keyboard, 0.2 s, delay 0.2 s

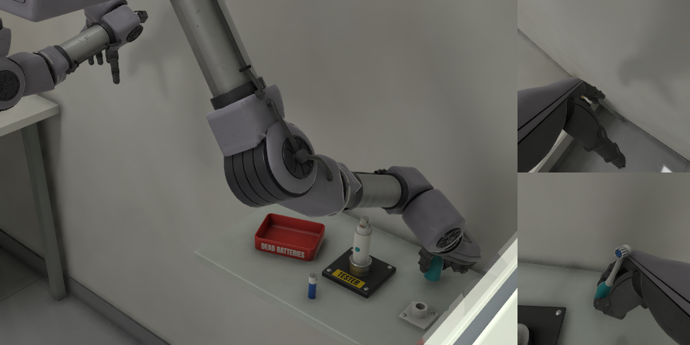R 319 776 980, -18 94 30, 86 0 51, 20, tips 15 30 124, 22 63 125, 5 67 126, -12 43 56, -28 40 51. L -338 622 1495, 2 100 4, 40 3 -92, 96, tips 15 12 123, 26 -105 124, 5 -106 125, -16 -106 122, -40 -102 103. Base. Camera 818, 0 52 86, 100 -1 0

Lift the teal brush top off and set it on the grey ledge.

R> f3 x15
